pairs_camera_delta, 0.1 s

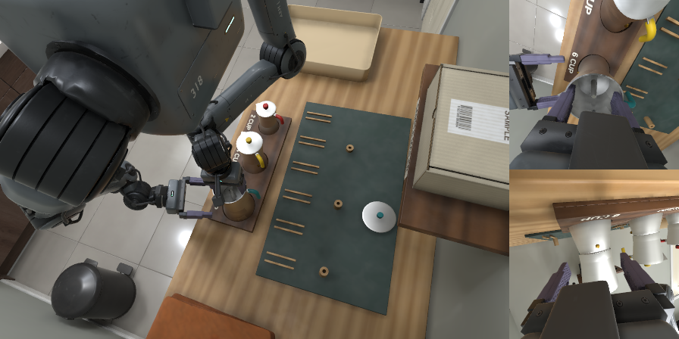R -138 88 953, 99 6 14, -1 -90 44, 94. L -70 52 886, 14 44 89, 98 7 -18, 68. Base. Camera 970, -13 -44 -89

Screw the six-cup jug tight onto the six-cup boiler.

R: position x=+0 y=+0 z=+0 | L: position x=+1 y=+1 z=+0 rotation rx=+0.4 ry=+1.5 rz=+3.2 grip=+3 | base forward=+0 left=+0 turn_left=+0.0
